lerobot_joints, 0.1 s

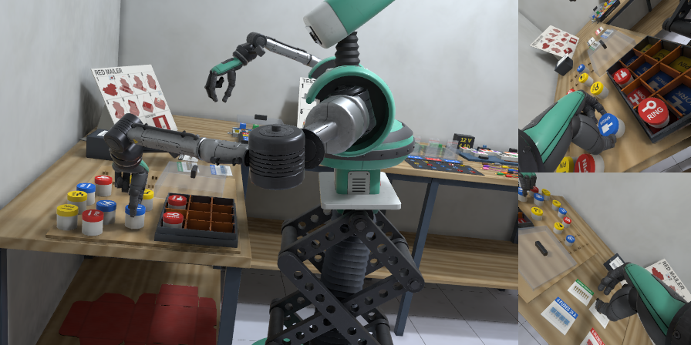R joints 83 101 -57 125 101 -65 2, 417 -341 1044, 1 0 -100, 91 41 1, 16, tips 15 31 124, 24 62 125, 6 62 125, -10 40 66, -22 39 59. L joints 74 66 -72 94 113 -66 -65, 494 249 863, 1 -1 -100, -13 99 -1, 25, tips 15 -18 124, 15 -73 125, 6 -43 70, -10 -41 62, -21 -39 56. Torso joints 221. Camera 169 1317 1298, 5 -96 -28, -99 -9 13
{"right_j1.pos": 83.2, "right_j2.pos": 101.3, "right_j3.pos": -57.2, "right_j4.pos": 125.2, "right_j5.pos": 101.3, "right_j6.pos": -64.8, "right_j7.pos": 1.8, "right_grip.pos": 17, "right_thumb_x.pos": 14.6, "right_thumb_y.pos": 31.2, "right_thumb_z.pos": 124.2, "right_index_x.pos": 23.7, "right_index_y.pos": 62.3, "right_index_z.pos": 125.4, "right_middle_x.pos": 6.4, "right_middle_y.pos": 62.3, "right_middle_z.pos": 125.2, "right_ring_x.pos": -10.0, "right_ring_y.pos": 40.1, "right_ring_z.pos": 66.1, "right_little_x.pos": -21.6, "right_little_y.pos": 38.8, "right_little_z.pos": 59.5, "left_j1.pos": 73.9, "left_j2.pos": 66.3, "left_j3.pos": -71.8, "left_j4.pos": 94.1, "left_j5.pos": 113.3, "left_j6.pos": -66.2, "left_j7.pos": -64.5, "left_grip.pos": 26, "left_thumb_x.pos": 15.1, "left_thumb_y.pos": -18.5, "left_thumb_z.pos": 124.0, "left_index_x.pos": 15.3, "left_index_y.pos": -73.2, "left_index_z.pos": 125.3, "left_middle_x.pos": 6.5, "left_middle_y.pos": -43.2, "left_middle_z.pos": 70.5, "left_ring_x.pos": -10.1, "left_ring_y.pos": -40.7, "left_ring_z.pos": 62.3, "left_little_x.pos": -21.5, "left_little_y.pos": -39.4, "left_little_z.pos": 56.4, "t1.pos": 220.6}

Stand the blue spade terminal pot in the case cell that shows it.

{"right_j1.pos": 83.3, "right_j2.pos": 101.4, "right_j3.pos": -57.3, "right_j4.pos": 125.2, "right_j5.pos": 101.4, "right_j6.pos": -64.8, "right_j7.pos": 1.8, "right_grip.pos": 17, "right_thumb_x.pos": 14.7, "right_thumb_y.pos": 31.8, "right_thumb_z.pos": 124.3, "right_index_x.pos": 23.7, "right_index_y.pos": 61.7, "right_index_z.pos": 125.4, "right_middle_x.pos": 6.4, "right_middle_y.pos": 61.5, "right_middle_z.pos": 125.2, "right_ring_x.pos": -10.1, "right_ring_y.pos": 40.2, "right_ring_z.pos": 66.3, "right_little_x.pos": -21.4, "right_little_y.pos": 38.8, "right_little_z.pos": 59.5, "left_j1.pos": 76.1, "left_j2.pos": 66.9, "left_j3.pos": -69.9, "left_j4.pos": 96.3, "left_j5.pos": 114.5, "left_j6.pos": -71.4, "left_j7.pos": -65.4, "left_grip.pos": 10, "left_thumb_x.pos": 15.6, "left_thumb_y.pos": -29.2, "left_thumb_z.pos": 122.3, "left_index_x.pos": 16.5, "left_index_y.pos": -62.4, "left_index_z.pos": 123.5, "left_middle_x.pos": 6.5, "left_middle_y.pos": -43.2, "left_middle_z.pos": 68.3, "left_ring_x.pos": -10.1, "left_ring_y.pos": -40.7, "left_ring_z.pos": 59.6, "left_little_x.pos": -20.5, "left_little_y.pos": -40.4, "left_little_z.pos": 54.7, "t1.pos": 220.6}
